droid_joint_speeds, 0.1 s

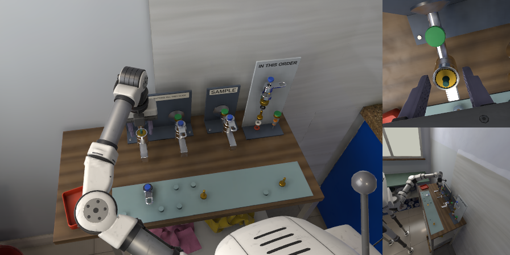R joints -50 108 78 81 74 104 155, 789 69 111, 0 -1 -100, -16 -99 1, 48. Torso joints 622. Base. Camera 116 164 924, 60 -24 -76, -34 -94 3

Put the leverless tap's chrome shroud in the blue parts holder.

[0.00, -0.01, 0.00, 0.01, 0.00, -0.01, 0.00, 0.93, 0.000, 0.000, 0.000, 0.00]
